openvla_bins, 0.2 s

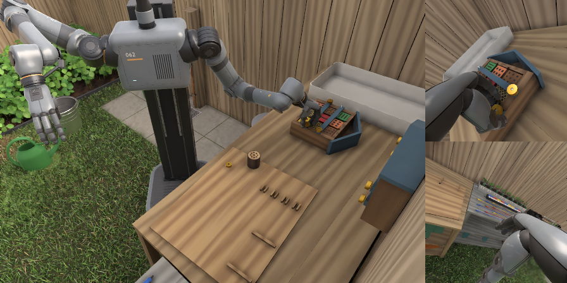R -486 -46 954, 6 73 68, 37 62 -69, 96, tips 17 -13 122, 29 106 123, 6 107 125, -18 107 121. L 408 -79 1290, 5 75 66, -88 34 -32, 33, tips 17 -22 124, 26 -72 124, 6 -71 124, -13 -40 66. Base. Camera 946, -5 -73 -68

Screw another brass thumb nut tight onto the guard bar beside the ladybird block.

128 128 128 128 128 128 255 128 128 128 128 128 128 128 128 128 128 128 128 128 128 128 128 125 125 88 128 128 128 128 128 128 128 128 128 128 128 128 128 128 128
